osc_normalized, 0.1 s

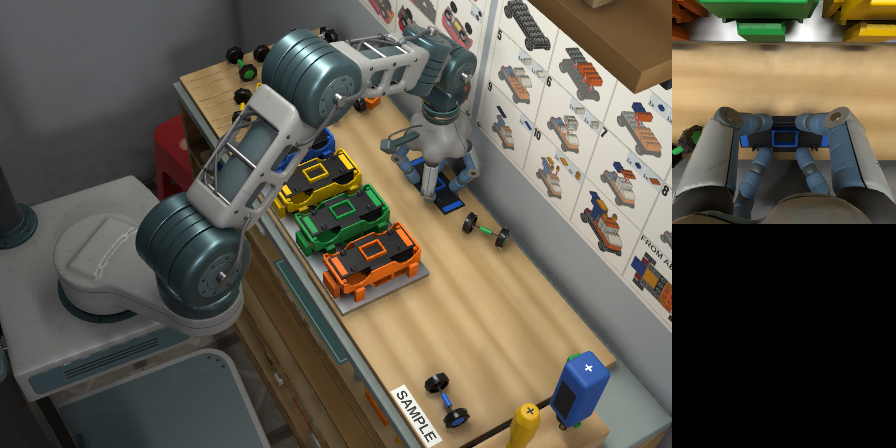R 620 17 36, 3 0 -100, 64 77 2, 50, tips 0 -33 157, 33 0 157, 0 36 157, -36 0 158. Base. Camera 51 -813 1135, 26 57 -78, 91 -42 0

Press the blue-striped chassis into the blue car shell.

[-0.002, 0.003, 0.024, 0.000, 0.001, -0.007, 0.56, 0.000, 0.000, 0.000, 0.000, 0.000, 0.000, 0.000, 0.000, 0.000, 0.000, 0.000, 0.000, 0.000, 0.000, 0.000]
